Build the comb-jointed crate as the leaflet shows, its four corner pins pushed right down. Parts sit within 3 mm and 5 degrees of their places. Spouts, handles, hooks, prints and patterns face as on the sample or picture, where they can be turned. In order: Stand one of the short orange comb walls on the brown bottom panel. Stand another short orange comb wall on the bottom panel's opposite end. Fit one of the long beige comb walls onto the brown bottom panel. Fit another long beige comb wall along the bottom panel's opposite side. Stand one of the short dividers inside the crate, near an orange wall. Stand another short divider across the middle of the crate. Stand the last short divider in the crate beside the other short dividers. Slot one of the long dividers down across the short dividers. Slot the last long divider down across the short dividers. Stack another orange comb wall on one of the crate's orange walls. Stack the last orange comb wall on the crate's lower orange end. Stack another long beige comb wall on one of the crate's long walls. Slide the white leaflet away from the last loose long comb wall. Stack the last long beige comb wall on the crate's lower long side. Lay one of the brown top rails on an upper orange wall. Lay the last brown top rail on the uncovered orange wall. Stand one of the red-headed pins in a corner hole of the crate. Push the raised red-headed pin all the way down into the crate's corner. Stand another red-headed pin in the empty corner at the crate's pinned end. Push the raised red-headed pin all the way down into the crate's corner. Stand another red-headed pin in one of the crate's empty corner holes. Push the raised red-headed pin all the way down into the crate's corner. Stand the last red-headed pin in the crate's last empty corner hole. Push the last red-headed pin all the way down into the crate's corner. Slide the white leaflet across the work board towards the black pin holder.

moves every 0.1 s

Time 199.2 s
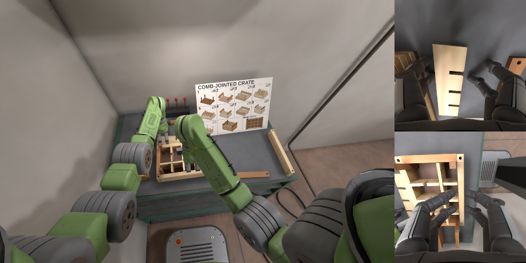C554 R498656324500600499513499401016t519484646i518516646m482515647r482485646e542613264 L457690382500600500489500599102t518553647i518435647m482438646r482523647e455609307 E494554

Lr500495500
Lr500495500
Lr500495500
Lr500495500
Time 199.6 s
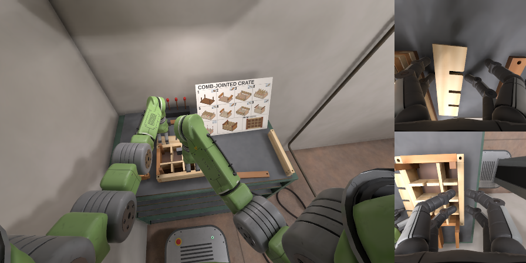C554 R498656324500600499513499401016t519484646i518516646m482515647r482485646e542613264 L457690382500600500489500599102t518553647i518435647m482438646r482517647e455609307 E494554

Lr500495500
Lr500495500
Lr500495500
Lt500494500i500504501m500505501r500496498
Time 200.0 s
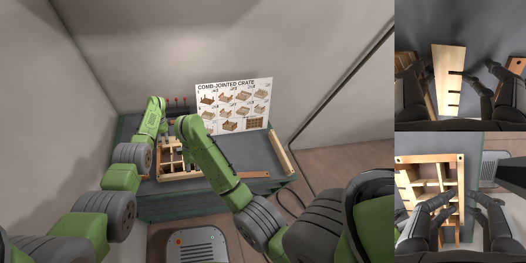C554 R498656324500600499513499401016t519484646i518516646m482515647r482485646e542613264 L457689382500600500489500599102t518553647i518435647m482438646r482512647e455609307 E494554

Lt500485500i500518503m500519502r500486493
Lt500476498i500532502m500534501r500475486
Lt500474496i500540498m500544497r500468480
Lt500484497i500535498m500540497r500470482
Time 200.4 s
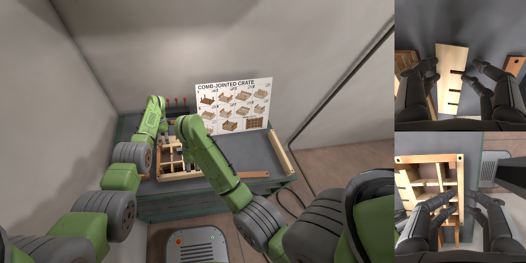C554 R498656325500600499513499401016t519484646i518516646m482515647r482485646e542613265 L457688383500600500489500599056t518526644i518454649m482450648r482510646e455609308 E494554

Lm500533497
Li500526498m500533496r500467479
hold
hold
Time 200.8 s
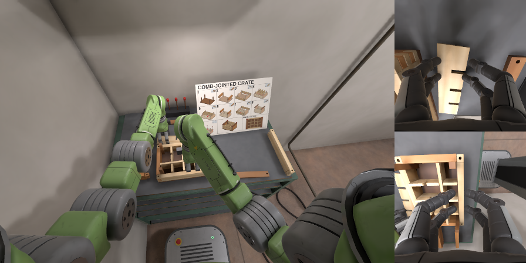C554 R498656325500600499513499401016t519484646i518516646m482515647r482485646e542613265 L457688383500600498489502599051t518523644i518455649m482452648r482511647e455608309 E494554

hold
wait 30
R499499501502499499500t500498500i500501500m500502500r500498500 L500499499
R497498503504497499500t500497500i500503500m500504500r500496500 L499491499501500500500
R493497506507495498500m500503500r500497500 L498478497500498498500
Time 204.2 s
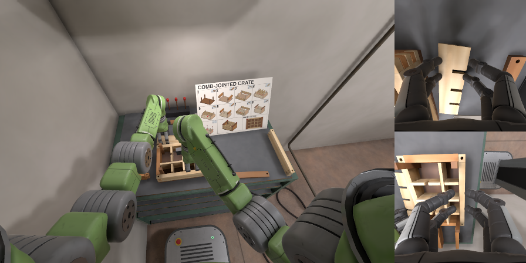C554 R498656325501600502515502401019t519482646i518517646m482517647r482483646e542613264 L457687382500600498489502599049t518523644i518458649m482454648r482514647e455608307 E494554

R491495508511493497500 L498467494498496495500
R489494510514491496500 L496465488496493491500
R487493511515490497500 L494466484494491488500
R486494512515490497500 L493469482492490487500
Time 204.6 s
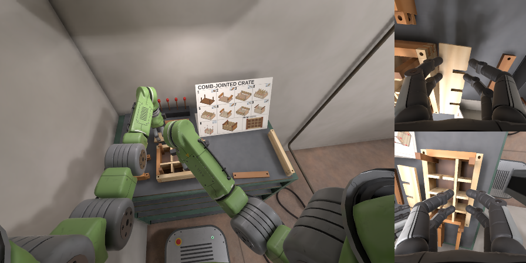C554 R493654330505598520527518405022t519481646i518519646m482519647r482481647e540615263 L456674378512599494480508598048t518522644i518458649m482455648r482514648e451606304 E494554

R487494514516490498500 L494470483492490486500
R487494514516489499500 L494472483492490486500
R488494513516489499500 L494474483493490486500
R488494513517490499500 L494476482494490485500
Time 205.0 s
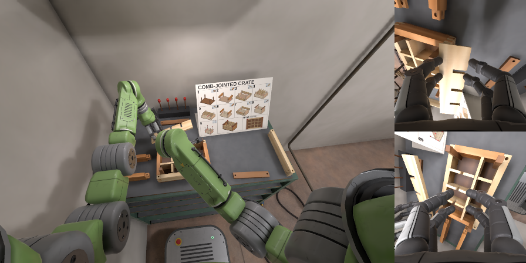C554 R488652337503592539540535415022t519481646i518519646m482519647r482481647e540618261 L454663372530595488471521593048t518522644i518458649m482455648r482514648e445603302 E494554

R488494513517490500500 L494477482495490485500
R488494513516489501500 L494481483495491487500
R488494513516489502500 L495484486496492489500
R489495513516490502500 L497489490497494491500
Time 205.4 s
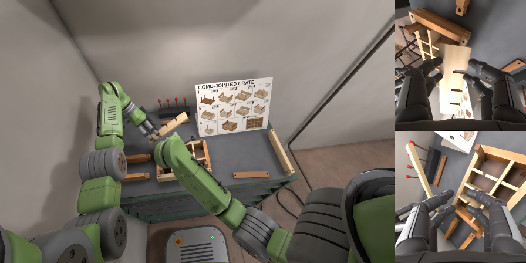C554 R482649344494578562553555436022t519481646i518519646m482519647r482481647e543623259 L452654365551585487463535586048t518522644i518458649m482455648r482514648e439603298 E494554

R489495514516490503500 L499493494498497494500
R489495514516489504500 L501496497499499497500
R489494514516489504500 L501498498
R489494514516490505500
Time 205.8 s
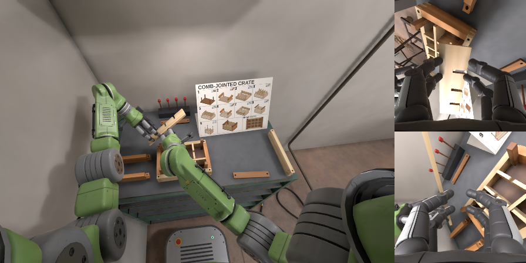C554 R476646351481562576559570458022t519481646i518519646m482519647r482481647e546627256 L452652363556582488462538584048t518522644i518458649m482455648r482514648e438603296 E494554

R489494514516490505500
R490495512514490505500
R492496511512491505500
R495497508509494504500
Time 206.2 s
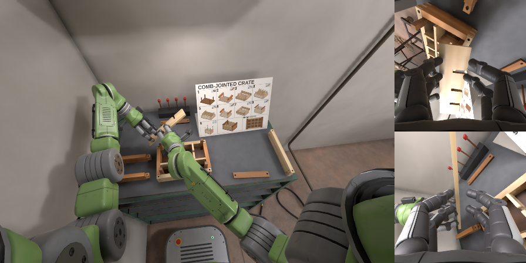C554 R471644357466544583558580482022t519481646i518519646m482519647r482481647e549631254 L451652363556582488462539584048t518522644i518458649m482455648r482514648e438603296 E494554

R497498505506496503500
hold
hold
hold
hold
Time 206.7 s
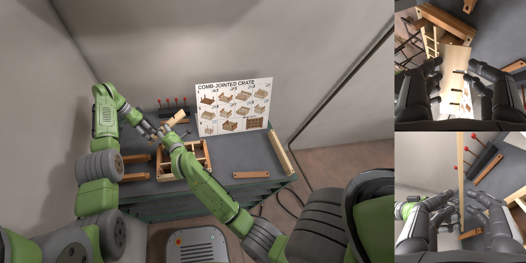C554 R470643359462539584556582488022t519481646i518519646m482519647r482481647e549632253 L451652363556582488462539584048t518522644i518458649m482455648r482514648e437603296 E494554

hold
hold
L501500498
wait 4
L500499499
hold
hold
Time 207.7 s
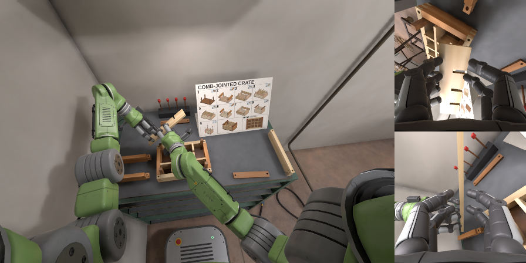C554 R470643359462539584556582488022t519481646i518519646m482519647r482481647e549632253 L451652363556582488462539584048t518522644i518458649m482455648r482514648e437603296 E494554

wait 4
R501500498501501500500
R501500496503503500500
R501500494504504500500
R502500494505505500500
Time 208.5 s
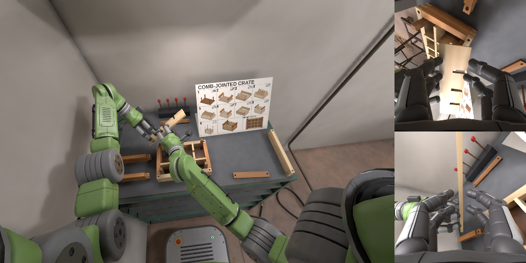C554 R470643358464537586556582488022t519481646i518519646m482519647r482481647e550633253 L451652363556582488462539584048t518522644i518458649m482455648r482514648e437603296 E494554

R500500498505504499500
R499502502503503499500
R498503506 L501499499
R498503508
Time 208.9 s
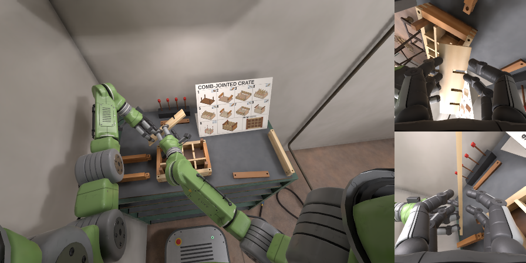C554 R470644359469532589556582490022t519481646i518519646m482519647r482481647e549634254 L451652363556582488462539584048t518522644i518458649m482455648r482514648e437603296 E494554

R499501505
R500500501
hold
hold
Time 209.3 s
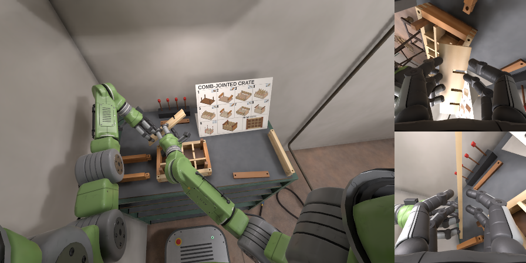C554 R470645360469532589556582490022t519481646i518519646m482519647r482481647e548634254 L451652363556582488462539584048t518522644i518458649m482455648r482514648e438603296 E494554

hold
Rt500504500i500496500m500495500r500504500
Rr500505500
Rt500504500i500495500m500495500r500505500
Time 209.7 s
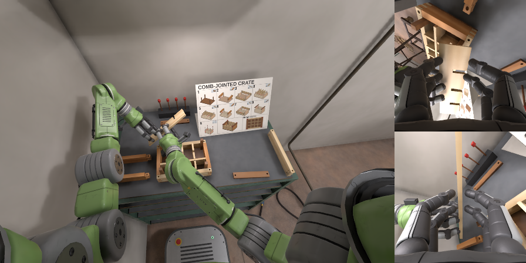C554 R470645360469532589556582490015t519485646i518516646m482515647r482485647e548634255 L451652363556582488462539584048t518522644i518458649m482455648r482514648e438603296 E494554

Rt500504500i500495500m500495500r500505500
Rt500504500i500495500m500495500r500505500
Rt500504500i500495500m500495500r500505500
Rt500504500i500495500m500494500r500505500
Rt499500500i500499499m500498499r500501499
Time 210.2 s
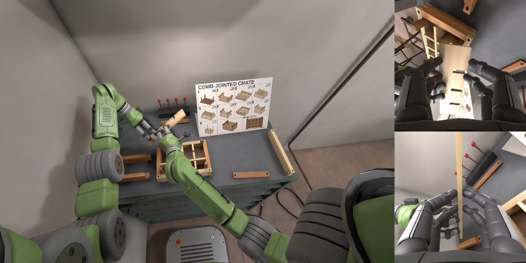C554 R470645360469532589556582490006t519489646i518511647m482511647r482489647e548634255 L451652363556582488462539584048t518522644i518459649m482455648r482514648e438603296 E494554

Rt500505498i500492497m500491496r500509496 Lr500463477
Rt500511495i500484492m500482491r500517491
Rt500515492i500478488m500476487r500524487
Rr500523488
Rt500514493i500479489
Ri500480490
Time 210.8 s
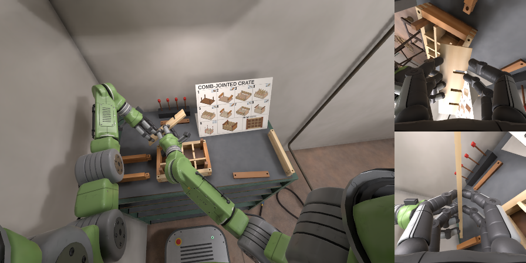C554 R470645360469532590556582490002t518491646i518509645m482509646r482491646e548634255 L451652363556582488462539584047t518522644i518459650m482455648r482514648e438603296 E494554

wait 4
Lt500503501i500517497m500525496r500473484
Lt500511503i500508498m500514498r500499496
Lt500518503i500500497m500505498r500522499
Lt500515501i500497497m500502498r500527499
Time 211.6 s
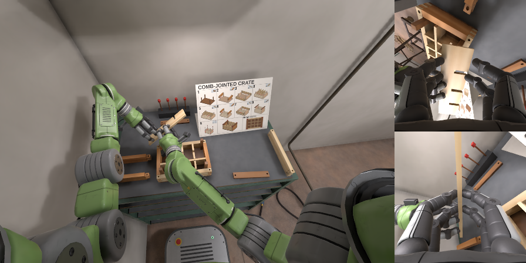C554 R470645360470532590556582490002t518491646i518509645m482509646r482491646e547634255 L452652363556582487462539584052t518530646i518462649m482457648r482517646e438603296 E494554

Lt500509500i500495498m500501499r500526500
Lr500512500
Li500499500m500504499
hold
Lm500505499r500499500
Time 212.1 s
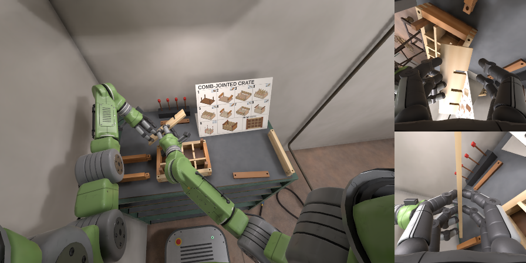C554 R470645360469532590556582490002t518491646i518509645m482509646r482490646e547634255 L451652363556582488462539584068t518542646i518458646m482456646r482542647e438603296 E494554

Lm500506500
hold
Lm500507500
hold
Lm500507500
Lt500499500i500501500m500504500r500499500
R502498497499501500500 L498498499t500496500i500506500m500507500r500494500
R502498497497502499500 L496496499t500492499i500511499m500512499r500489499
R503497496494504498500 L493493498t500501500i500499500m500501500r500501500
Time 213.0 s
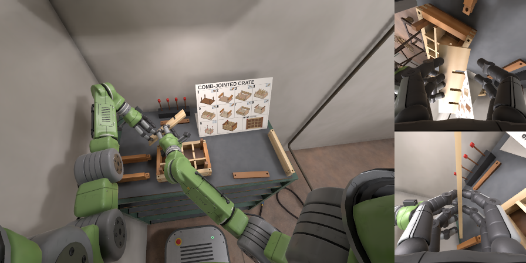C554 R470645360471534589557581487002t518491646i518509646m482509646r482491646e547633255 L450651363556582488462539584059t518538646i518463646m482462646r482537646e437602296 E494554

R504496496490506497500 L491491497t500503500i500496500r500504500
R506494495487508496500 L489489497t500504501
R507494495485510495500 L489490497
R507494494483511496500 L490495497501501502500
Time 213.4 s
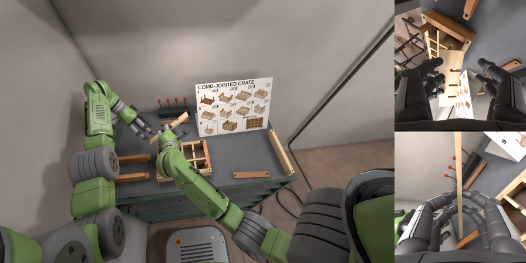C554 R472643358481548586558576470002t518491646i518509646m482509646r482491646e542629259 L446648362556582488462539584065t518541647i518460646m482460646r482540646e435599296 E494554

R506493494483510497500 L493502496501502504500
R507494494483510497500 L492509492501505507500
R508494494483510497500 L489513489502507510500
R508495495483511498500 L485518485504509513500
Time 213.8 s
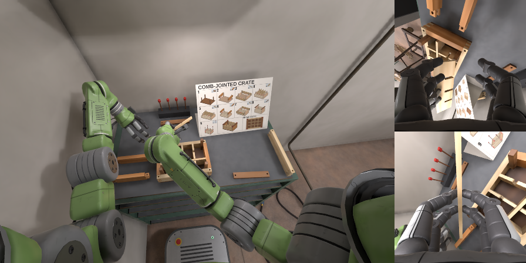C554 R475642356497570571554561442002t518491646i518509646m482509646r482491646e534623265 L441651360547587486464533587065t518541647i518459646m482460646r482541646e436599294 E494554

R508496495483511499500 L482521483505510515500
R508498494483511500500 L481522483506511515500
R508500495483510501500 L480523483506511515500
R508503495483510501500 L480523483507511515500
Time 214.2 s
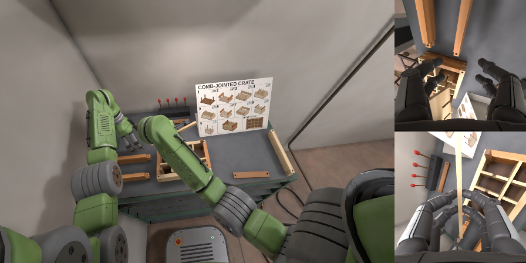C554 R479642353507586551544544421002t518491646i518509646m482509646r482491646e528615273 L432661353526596489473519594065t518541647i518459646m482460646r482541646e439604286 E494554

R508505495483510501500 L481523482507511515500
R509508495483510502500 L483521484507510514500
R509511496483510503500 L485519485507509512500
R509515496484510504500i499481491m499477488 L489514489505506509500
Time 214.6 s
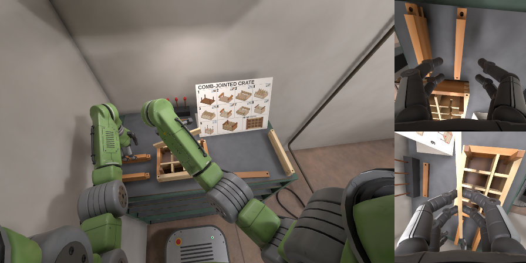C554 R482646351510596527530523407002t518491646i518509646m482509646r482491646e525610280 L423670347506600497485504599065t518541647i518459646m482460646r482541646e443613275 E494554

R509518495484510504500 L493508492503504506500
R508521496485510504500 L497504496502502503500
R507522497487509504500 L499501498501501501500
R506520497492506503500
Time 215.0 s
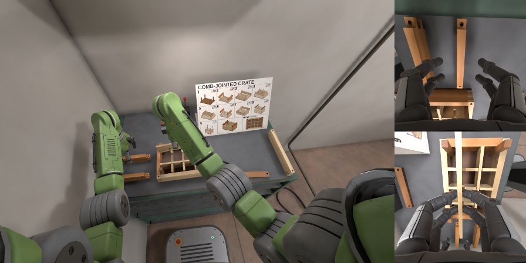C554 R484655349506600504516503401002t518491646i518509646m482509646r482491646e526609286 L421673345500600500489500599065t518541647i518459646m482460646r482541646e444615271 E494554

R504517498496502502500
R502510498
R501503498500500501500
hold
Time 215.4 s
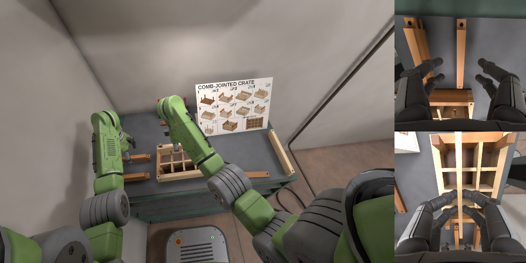C554 R485660348504600500514500401002t518491646i518509646m482509646r482491646e526612286 L421673345500600500489500599065t518541647i518459646m482460646r482541646e444615271 E494554

hold
hold
hold
hold
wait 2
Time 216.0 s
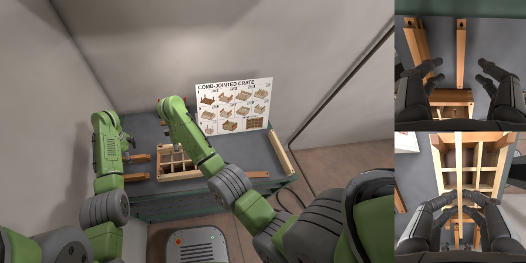C554 R485660348504600500513500401002t518491646i518509646m482509646r482491646e527612286 L421673345500600500489500599065t518541647i518459646m482460646r482541646e444615271 E494554

R500502499500500499500
R499506499
R500507499
R501506499
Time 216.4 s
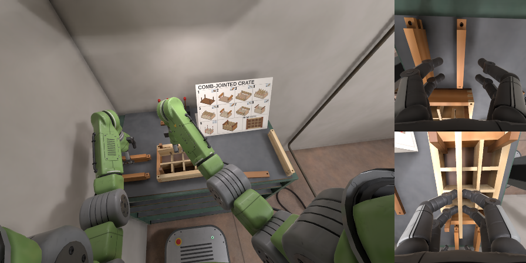C554 R485662348505600500513500401002t518491646i518509646m482509646r482491646e526612286 L421673345500600500489500599065t518541647i518459646m482460646r482541646e444615271 E494554

R501505499501500500500
R501505499
R500505498
R499504498
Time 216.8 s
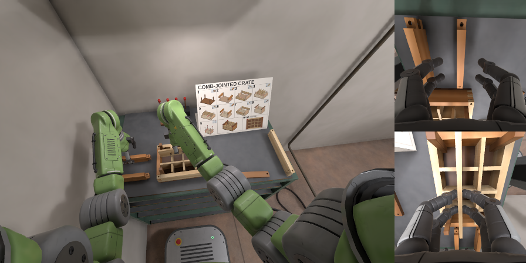C554 R484664348505600501513500401002t518491646i518509646m482509646r482491646e526614286 L421673345500600500489500599065t518541647i518459646m482460646r482541646e444615271 E494554

R500502499500500501500
R501502499500500502500
R503503499499500503500
R503504499499500504500
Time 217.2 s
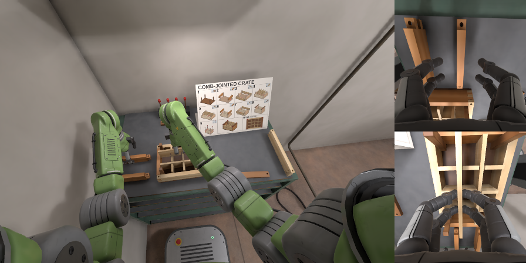C554 R484666348502600500514500401002t518491646i518509646m482509646r482491646e527615286 L421673345500600500489500599065t518541647i518459646m482460646r482541646e444615271 E494554

R504504500
R504505500500500502500
R503505499
R502506499
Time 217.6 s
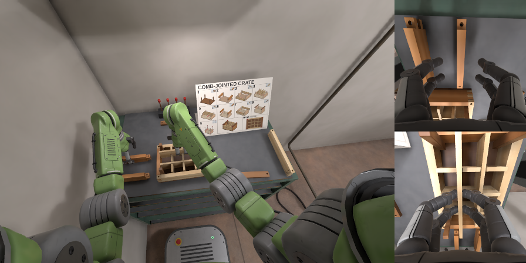C554 R485668349500600500513500401002t518491646i518509646m482509646r482491646e528617285 L421673345500600500489500599065t518541647i518459646m482460646r482541646e444615271 E494554

R501506499
R500506499
R500507499
R501508499
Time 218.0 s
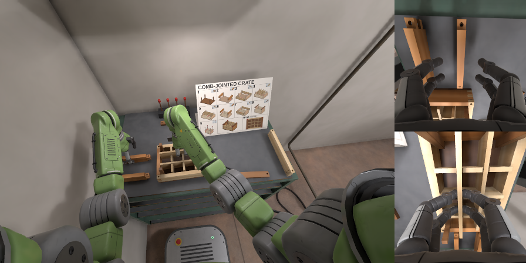C554 R485672349500600500514500401002t518491646i518509646m482509646r482491646e529618285 L421673345500600500489500599065t518541647i518459646m482460646r482541646e444615271 E494554

R502510499
R501510499
R501509499
R501507499
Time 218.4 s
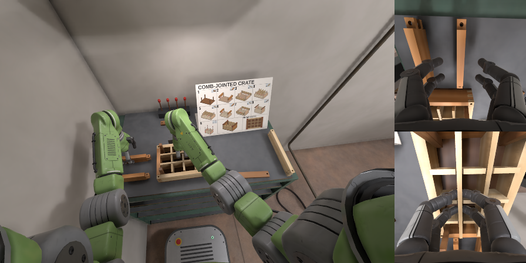C554 R485676349500600500514500401002t518491646i518509646m482509646r482491646e529620285 L421673345500600500489500599065t518541647i518459646m482460646r482541646e444615271 E494554

R501505499t501514493i499481491m499477488r499522489
R501503499i499481491m499477488r499522489
R501501499i499481491m499477488r499522489
Ri499481490m499477487r499522488
Ri499481490m499477487r499522488
